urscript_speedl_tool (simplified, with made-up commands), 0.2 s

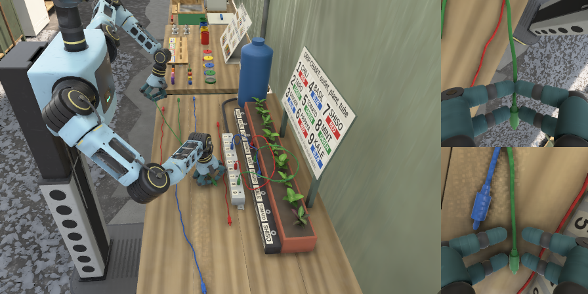R -4 930 926, 20 97 13, 85 -24 46, 15, tips 19 -16 109, 19 16 109, -19 16 109, -19 -16 109. L -298 822 1332, -28 94 -18, -79 -33 -52, 0, tips 19 6 109, 19 -7 108, -19 -12 108, -19 12 108. Base. Camera 926, 2 63 77, 100 -3 0

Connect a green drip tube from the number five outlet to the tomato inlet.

right: speedl(in_tool([-0.001, -0.001, 0.004, 0.00, 0.00, 0.00]), a=5)
right: rq_move(241)
right: set_thumb([0.000, 0.006, 0.000])
right: set_index([0.000, 0.000, 0.000])
right: set_middle([0.000, 0.000, 0.000])
right: set_ring([0.000, 0.006, -0.002])
left: speedl(in_tool([0.000, 0.000, 0.000, 0.00, 0.00, 0.00]), a=5)
left: rq_move(255)
left: set_thumb([0.000, 0.000, 0.000])
left: set_index([0.000, 0.000, 0.000])
left: set_middle([0.000, 0.000, 0.000])
left: set_ring([0.000, 0.000, 0.000])
set_base([0.000, 0.000, 0.00])
